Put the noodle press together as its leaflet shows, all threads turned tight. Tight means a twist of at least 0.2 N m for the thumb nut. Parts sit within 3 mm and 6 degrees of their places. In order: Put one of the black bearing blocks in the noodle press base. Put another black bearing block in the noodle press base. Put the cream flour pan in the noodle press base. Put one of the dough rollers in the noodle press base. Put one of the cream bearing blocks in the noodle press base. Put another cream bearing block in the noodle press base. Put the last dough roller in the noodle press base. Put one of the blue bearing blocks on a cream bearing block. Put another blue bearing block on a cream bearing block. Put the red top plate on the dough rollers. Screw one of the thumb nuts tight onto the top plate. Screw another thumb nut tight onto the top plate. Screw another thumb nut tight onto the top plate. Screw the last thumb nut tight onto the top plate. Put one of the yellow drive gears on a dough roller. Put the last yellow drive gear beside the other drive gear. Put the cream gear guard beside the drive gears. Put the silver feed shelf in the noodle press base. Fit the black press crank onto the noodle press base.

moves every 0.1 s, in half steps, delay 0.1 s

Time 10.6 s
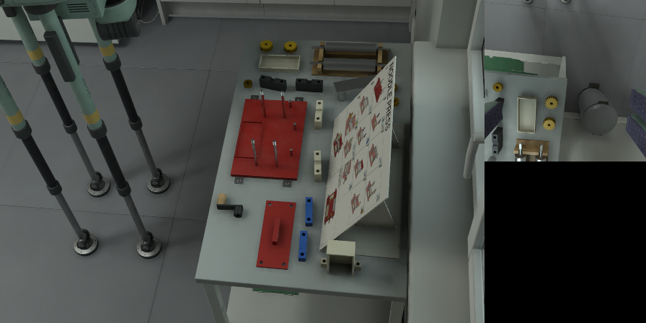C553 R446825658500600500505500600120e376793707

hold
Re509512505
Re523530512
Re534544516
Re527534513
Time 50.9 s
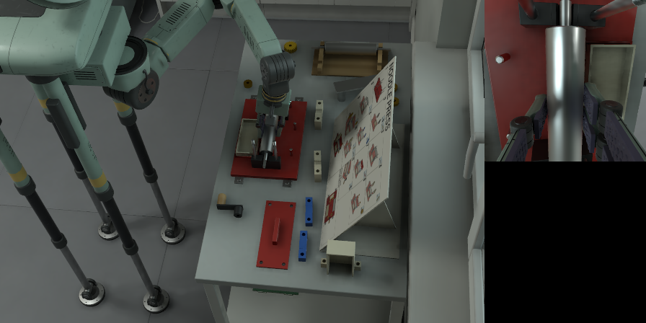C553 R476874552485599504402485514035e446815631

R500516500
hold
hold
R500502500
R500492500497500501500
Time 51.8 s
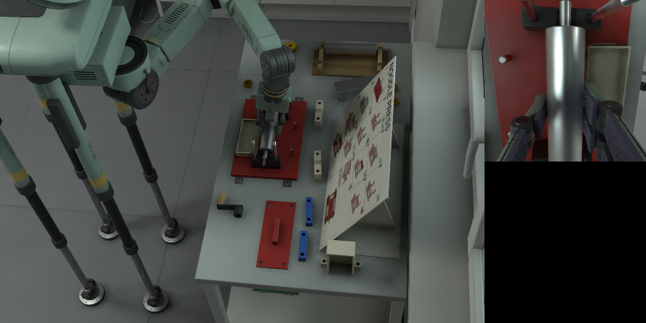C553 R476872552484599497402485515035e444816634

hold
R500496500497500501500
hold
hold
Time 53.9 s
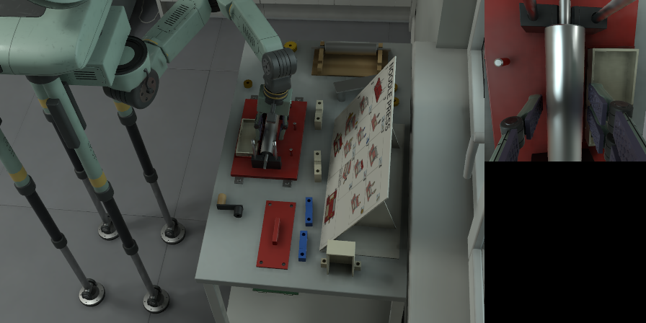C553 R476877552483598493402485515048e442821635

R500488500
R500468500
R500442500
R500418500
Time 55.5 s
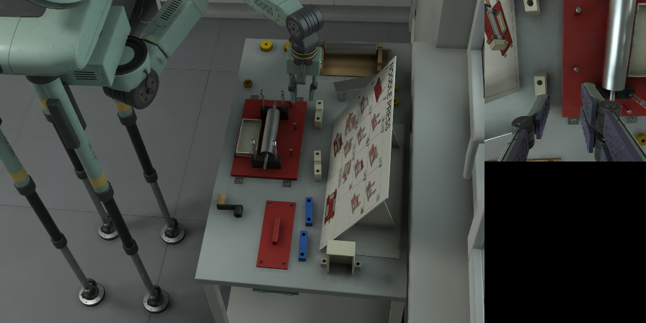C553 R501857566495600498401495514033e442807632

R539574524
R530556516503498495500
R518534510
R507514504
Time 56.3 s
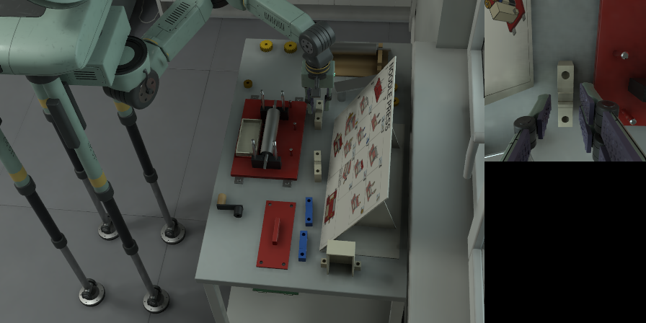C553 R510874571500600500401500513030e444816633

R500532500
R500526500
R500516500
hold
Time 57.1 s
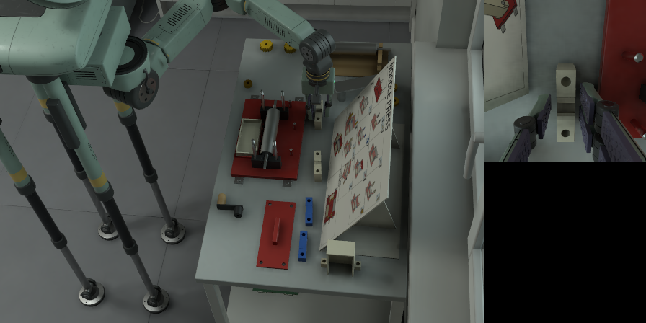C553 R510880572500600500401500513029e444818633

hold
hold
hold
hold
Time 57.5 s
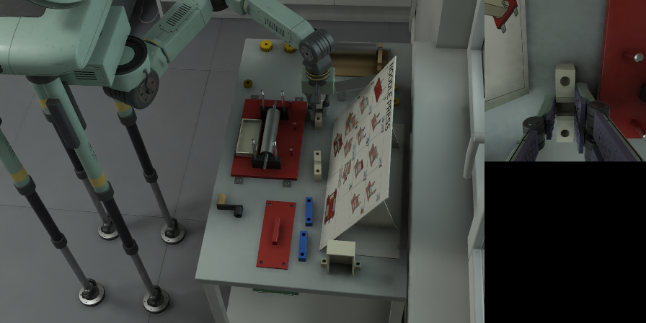C553 R510880572500600500401500513018e444818634

hold
R500496500
R500484500
R500470500
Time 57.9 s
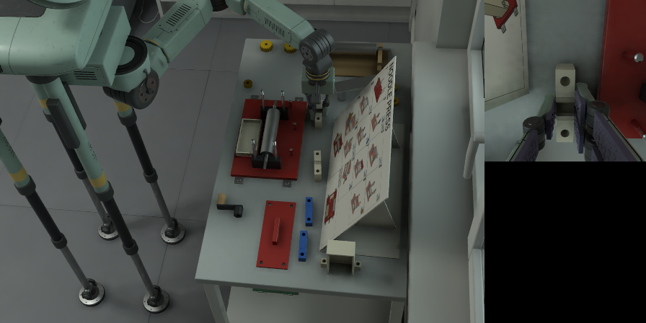C553 R510880572500600500401500513018e444818634

R500466500
R500468500
R500480500
R500492500
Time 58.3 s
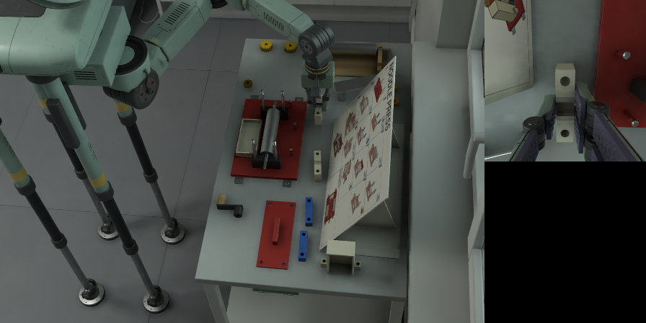C553 R510874572500600500401500513018e444815633

hold
hold
R488482500500484500500
R477460501500466500500
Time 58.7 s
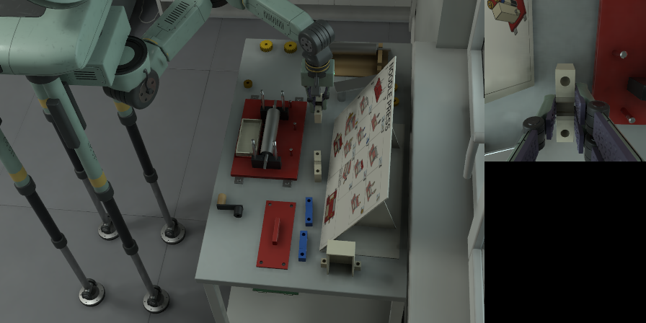C553 R509872572500600500400500509018e443814633

R462436502500446500500
R452422504502432501500
R446414503502424501500
R446418503499426502500
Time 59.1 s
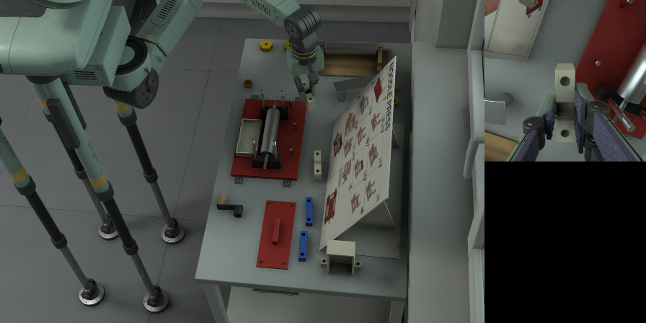C553 R500856572501600501407501462018e435802635

R451432503499432502500
R458452502499438502500e469476506
R455474503499432502500e473496512
R451492503499428502500e465494515
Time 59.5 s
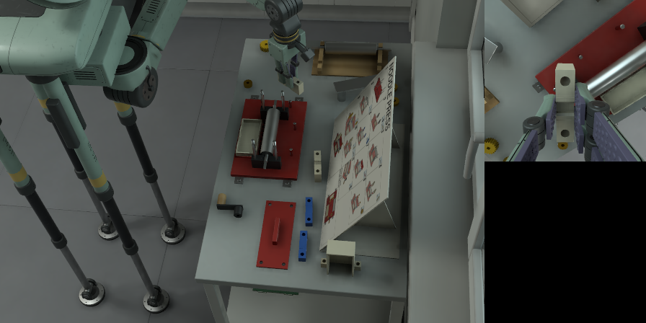C553 R490845573501600500438500421018e427795637

R448500504499428502500e466502516
R452502501500432500500e467502514
R468512501499452502500
R484520500499474502500
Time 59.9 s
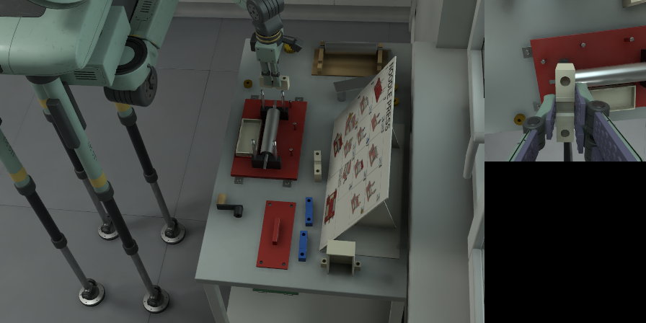C553 R480845573501600500478500403018e421795640

R495516502
hold
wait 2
R500502500
R499508502
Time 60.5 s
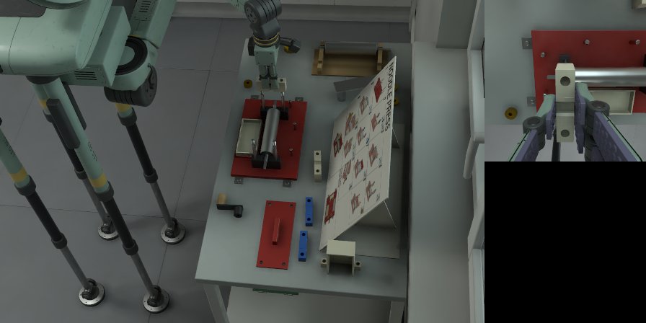C553 R479848573500600500485500401018e419795640

R499512502
R500520500
R500536500
R500554500501500498500
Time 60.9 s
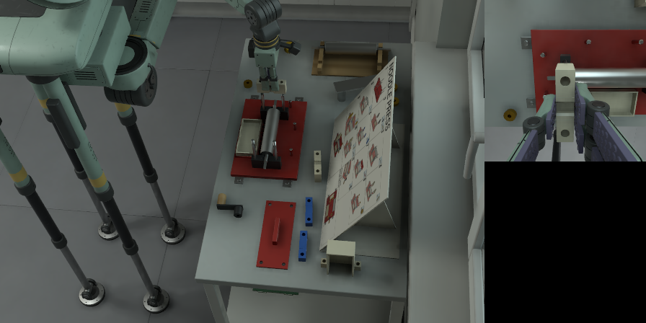C553 R479852573500600500485500401018e419797641

R500564500
R500568500
R500552500
R500534500
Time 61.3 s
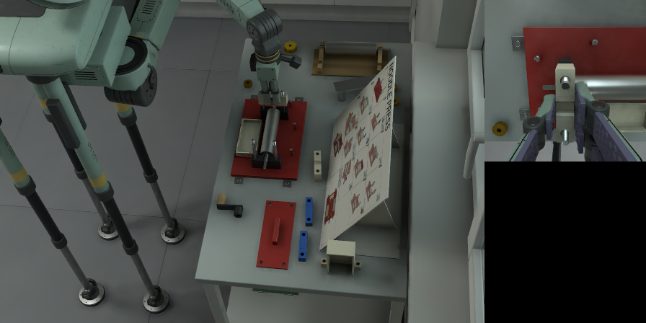C553 R479865573500600500485500401018e421802643

R500516500
hold
hold
R500500500499500502512
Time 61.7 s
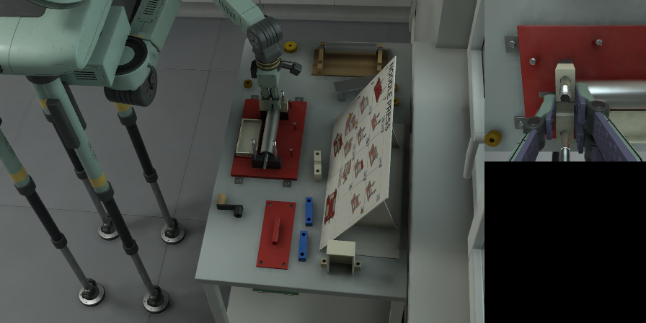C553 R479868573501600500485500401018e421803643

hold
hold
hold
R500496500
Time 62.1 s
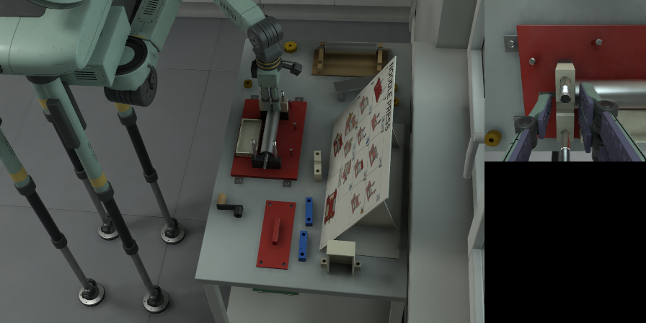C553 R479868573500600500485500401030e421803643

R500476500
R500450500
R500430500
R504422493500500500512e502472488
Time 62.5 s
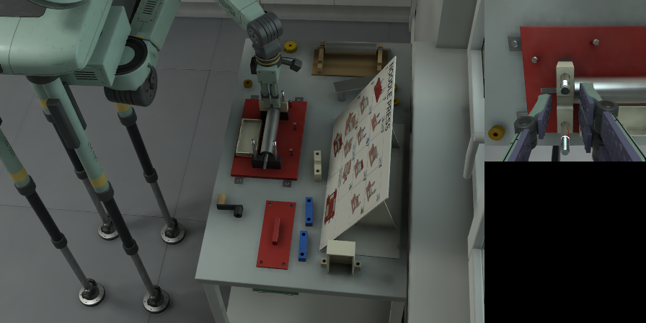C553 R479863573500600500485500401030e420801642

R518440471502498501500e541498484
R530470448502496501526e569508474
R542498432500494500500e579500459
R548514421500494500524e581490448
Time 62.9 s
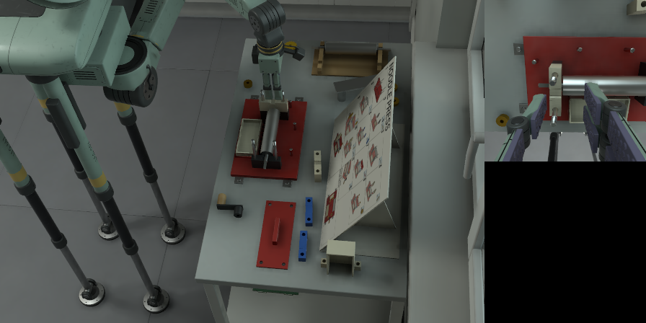C553 R484850566500600500487500401048e432798636

R549534418500496500500e581496444
R550550416500494500517e582508442
R549558418500494500500
R549560418499494497517
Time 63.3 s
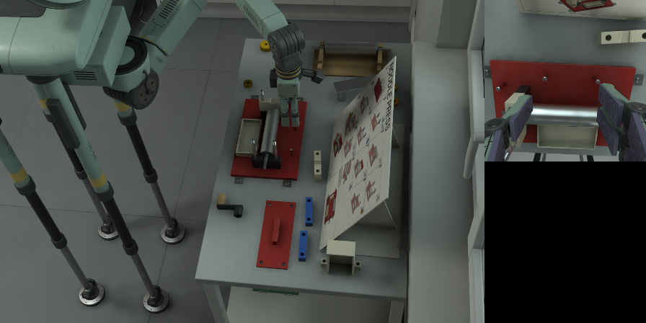C553 R494858548499600501491501400075e450799623

R549562418499494497500
R546560420498494499506
R537554436
R524542461499498497500
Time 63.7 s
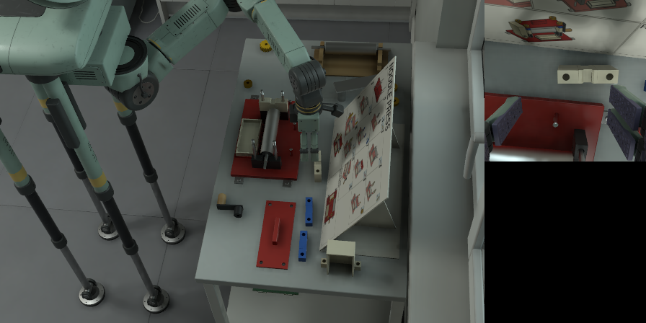C553 R504870533499600501495501400090e461803611

R511524481
hold
hold
hold
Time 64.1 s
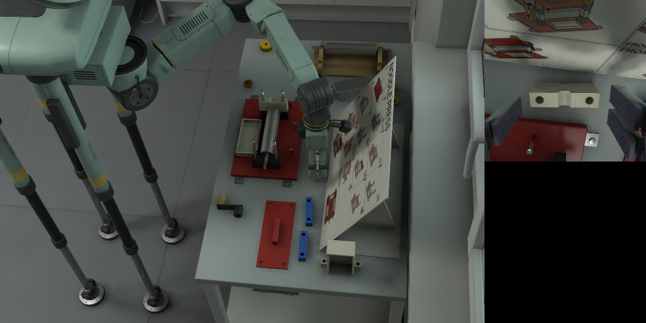C553 R507875527500600501496501400090e465806606

R502514501
R502526501500502500500
R500528500
R500522500
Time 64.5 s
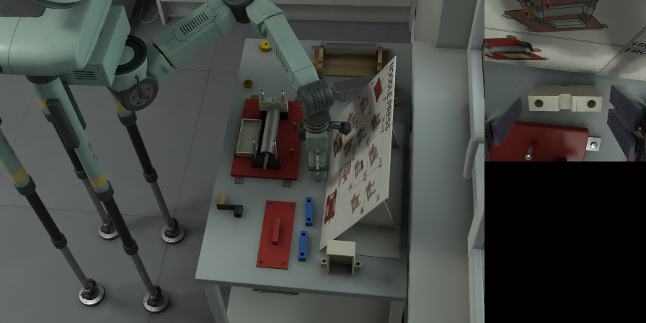C553 R507878527500600500496500400090e465808607

R499514502
hold
R500500500
R501498498500500500478
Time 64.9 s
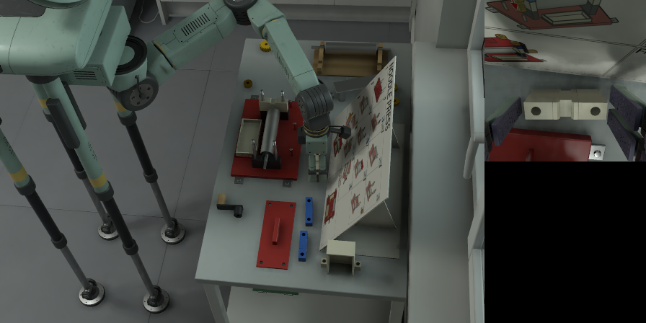C553 R507882527500600501495501400090e466809607

hold
R500500500
hold
hold
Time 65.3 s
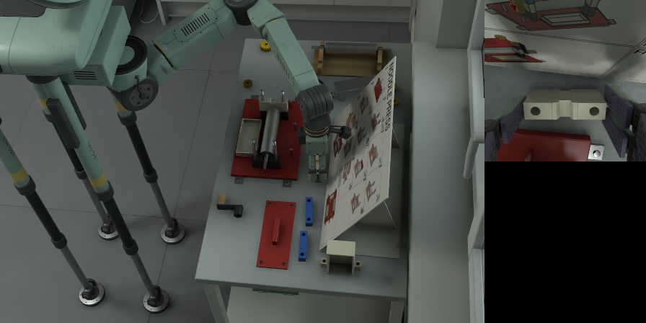C553 R507881527500600501495501400078e466809607

hold
hold
hold
R500498500
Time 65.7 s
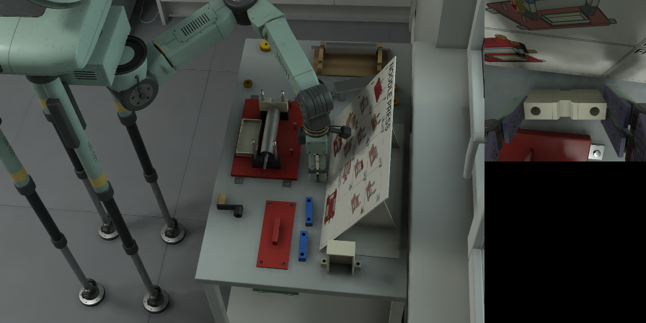C553 R507881527500600501495501400078e466809607

R500486500
R500470500
R500466500
R500468500
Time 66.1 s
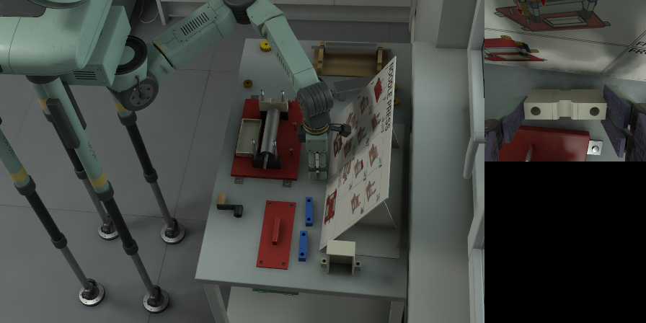C553 R507878527500600500495500400077e465807607

R500480500
hold
hold
hold
R487482502500518500500
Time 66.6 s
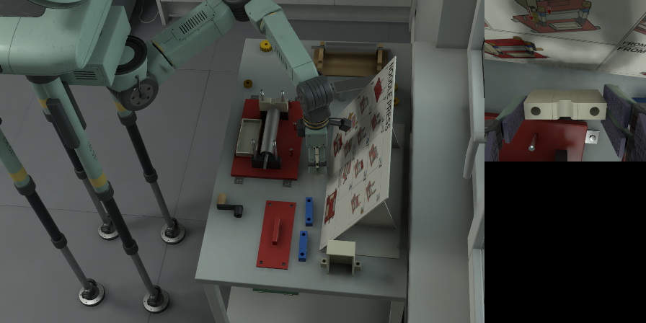C553 R507874527500600501495501400077e464805607

R473462504500538500500
R459440505500556500500
R448424504499574502500
R442416507499582502500e480488521
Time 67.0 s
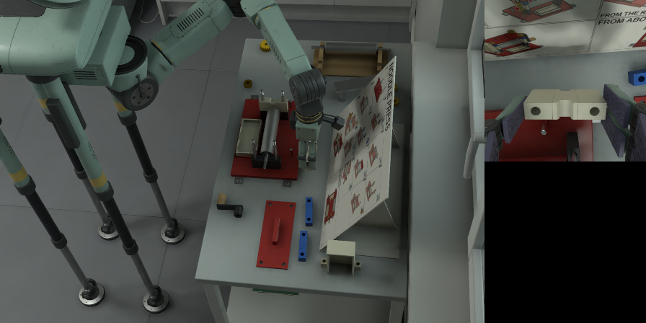C553 R500864528501600500463500407077e461801610

R443420508502582501500
R446432507502576501500
R450446504501570503500
R447470505501574503500
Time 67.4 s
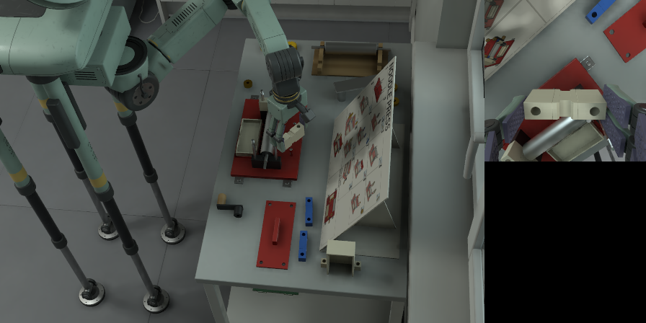C553 R489849529501600500421501438077e458800613

R444490506502582501500
R446500507502578501500
R453502506501566503500e497516514
R467512502499546502500e489496512
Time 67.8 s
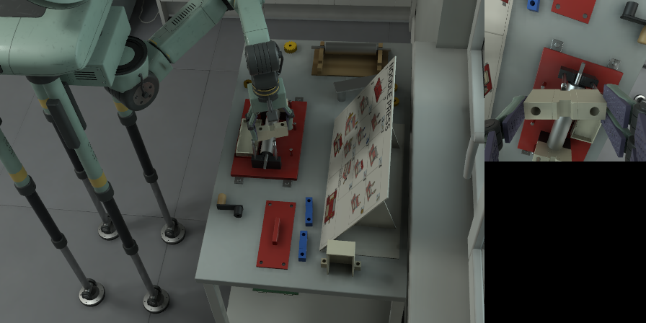C553 R476846531501600500400501498077e457804617

R484520500499524502500e491494509
R493516501499512502500
hold
hold
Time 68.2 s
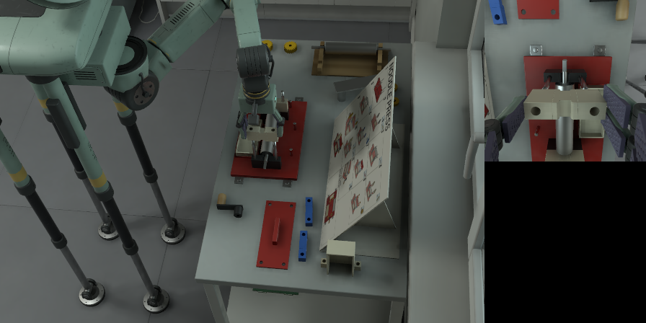C553 R473849531500600500401500515077e456804618

hold
R500504500
R500508500
R500514500
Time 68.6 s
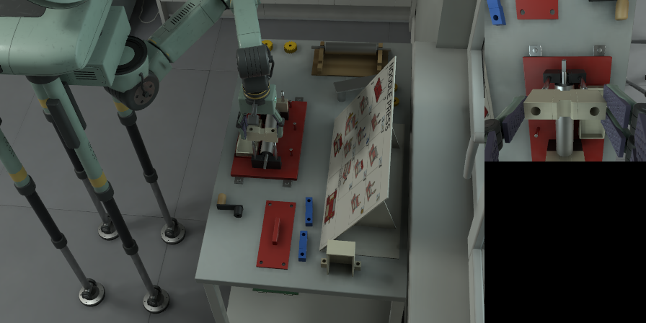C553 R473849531500600500401500515077e456804619

R500520500
R500538500498500499500
R500554500
R500564500
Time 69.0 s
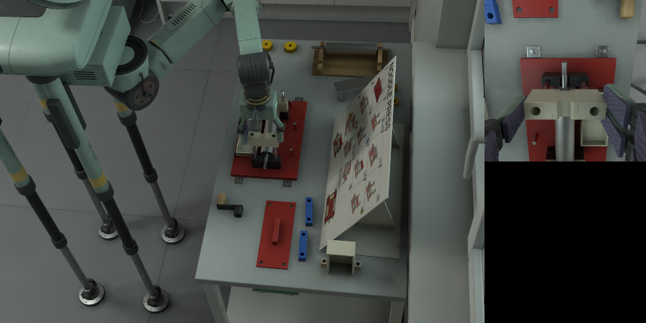C553 R473858531500600499401500515077e456808620

R500566500
R500552500
R500532500
R498514499
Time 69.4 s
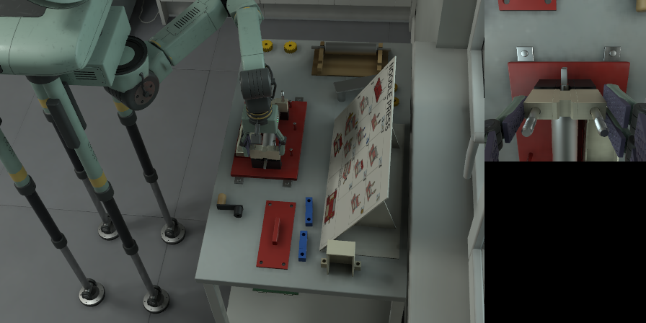C553 R473869531500600499401500515077e457814621

R500504500
R500502500
hold
R500502500500500500512
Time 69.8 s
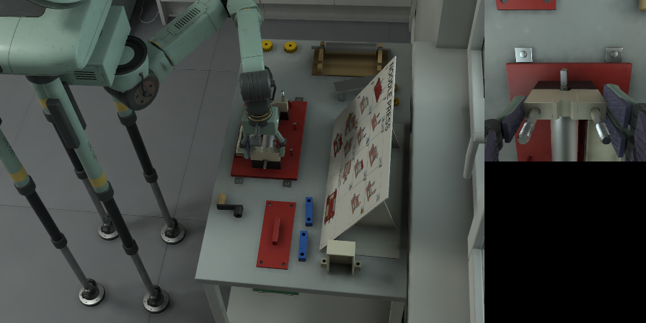C553 R473869531501600499401501515077e457814621

hold
hold
hold
R500496500
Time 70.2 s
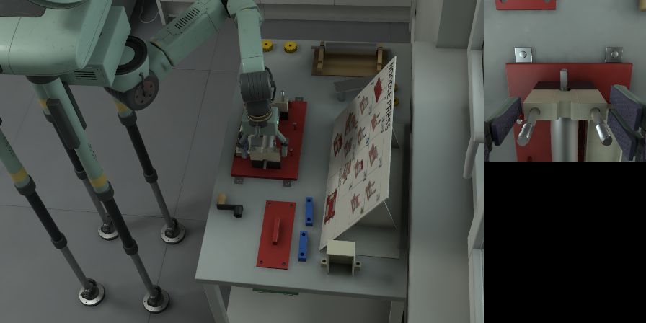C553 R473870531500600499401501515090e457814621

R500476500
R500450500
R503426504500498500500
R506418510500496500497
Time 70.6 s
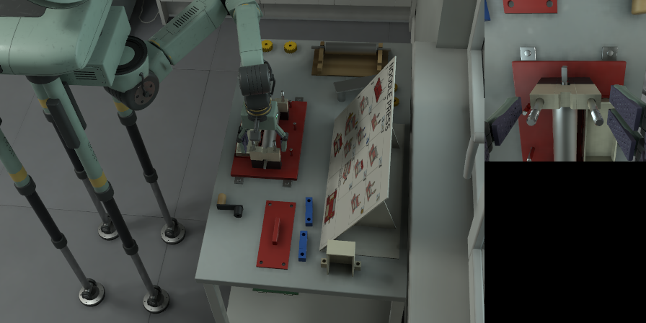C553 R473860532501600499401501515090e456809620

R517436527500488500500
R530464546499480502492
R542484566498472504500
R551496578496466503494
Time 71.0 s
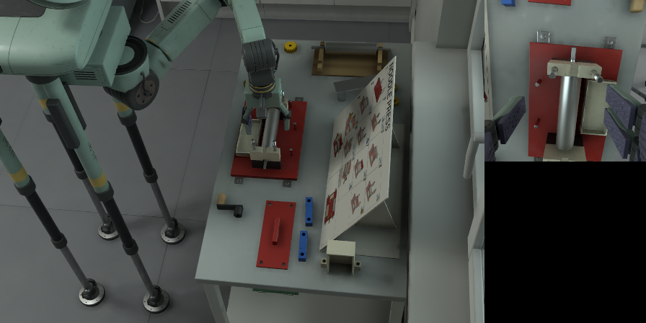C553 R478850539500600498400500504082e452806623

R554500582497462501500
R554502584497462501493
R554500584497464501500
R553500583499464502493
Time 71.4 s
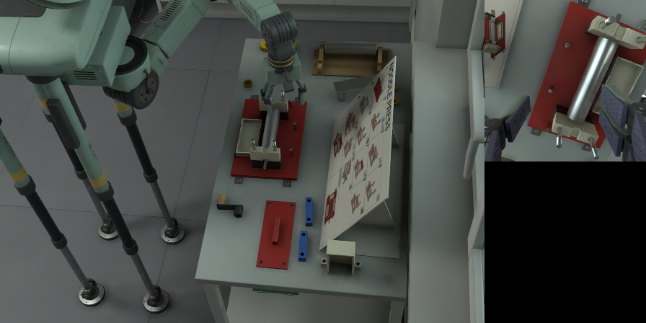C553 R491850559499600495404498473072e440809634

R553504583499462502500
R553508583497462501496
R553516583496464503500
R554522584498464504497
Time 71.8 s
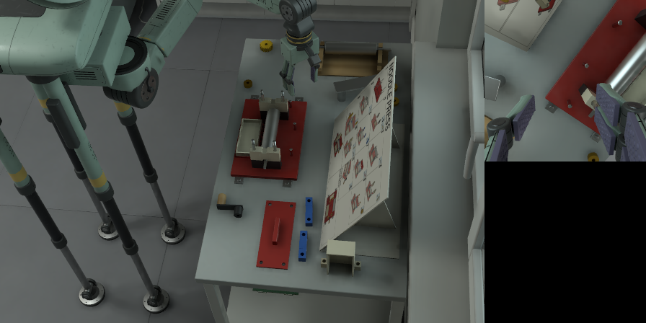C553 R501851575499600493413495450064e436810637

R554526582499464502500
R552528581499464502497
R554528584498462504500
R555526582498462504497
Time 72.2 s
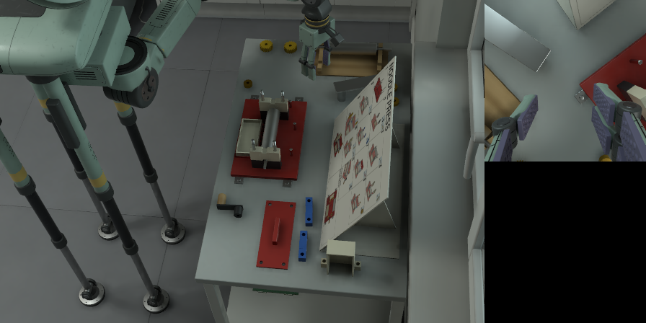C553 R512857593498599490430492429058e434814639

R554526582499464502500
R554528582499464502497
R555528582498464504500
R555528582500464504497
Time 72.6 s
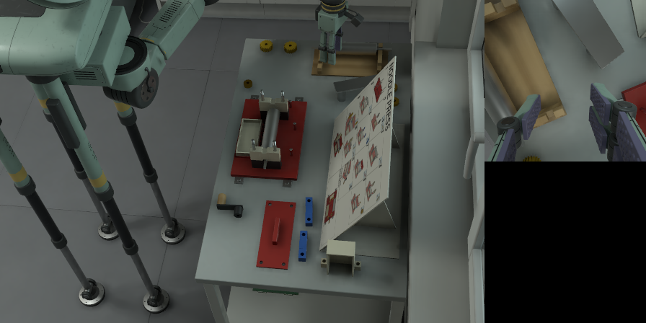C553 R525864614498599487456487411053e439817637

R555526582500464504500
R553526579498464504500
R545520563499470502500
R533516543502480501500
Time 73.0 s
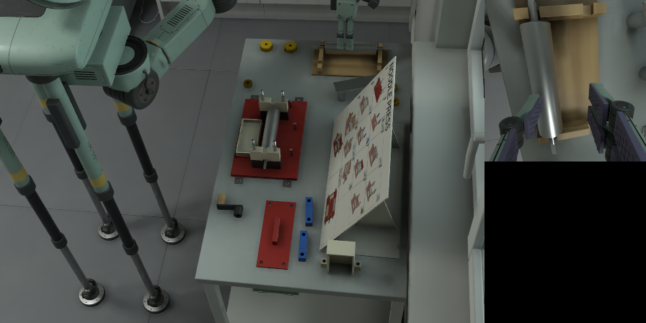C553 R536869631497599484481484403050e449820630

R518508521502490501500
hold
hold
hold
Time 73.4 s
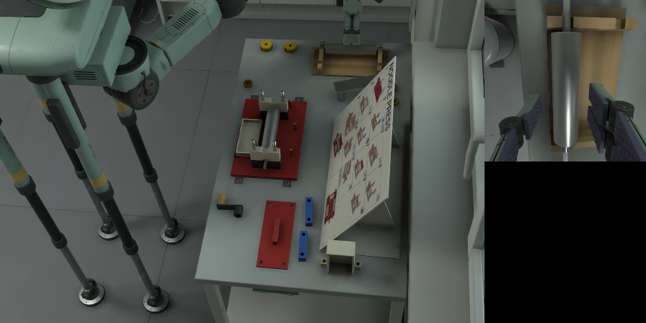C553 R538870634497599485485484402050e451820628

hold
hold
R497512496
R494526494
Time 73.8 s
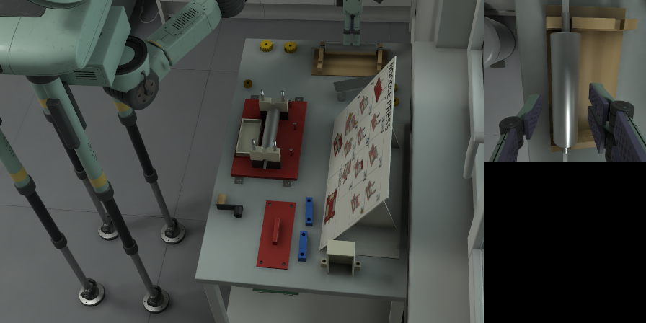C553 R538871633498599485485485402050e451820628

R497538494
R498542495
R499538493
R500526496
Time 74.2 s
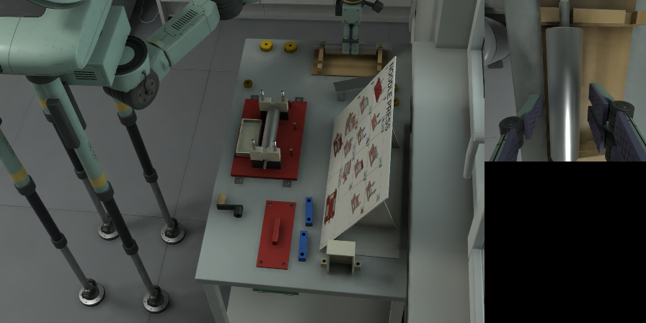C553 R537879632497599485485485402050e449825630

R499514497
hold
hold
R500500500500500500476
hold
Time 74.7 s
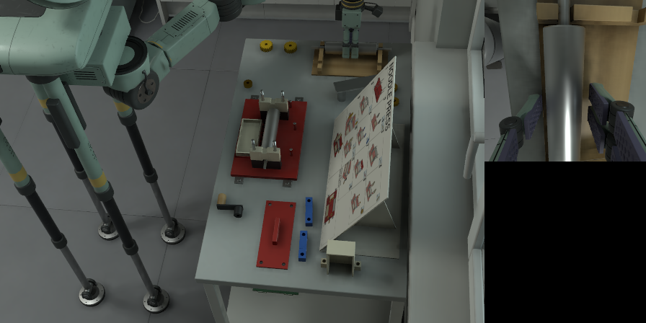C553 R537881632498599485485485402050e449826630

hold
hold
hold
hold
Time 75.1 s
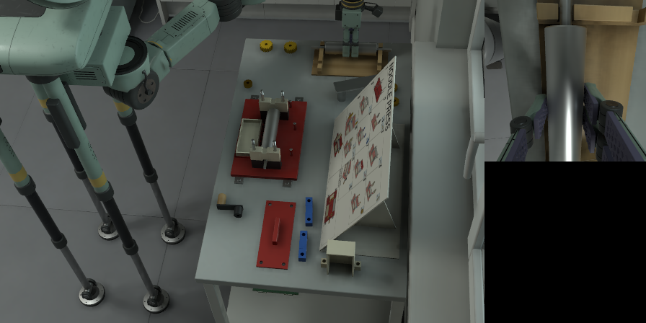C553 R537881632498599485485485402035e449826630

hold
hold
R500498500
R500484500
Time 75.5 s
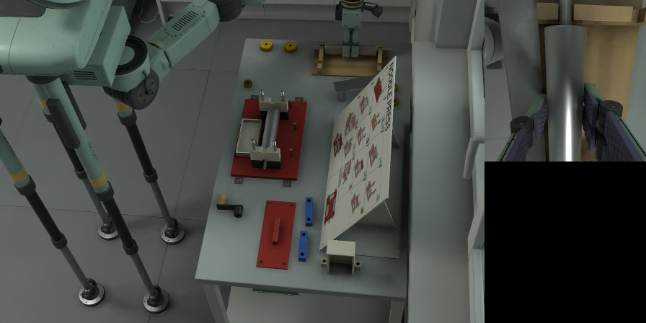C553 R537881632498599485485485402035e449826630

R500470500
R500460500
R500462500
R500474500
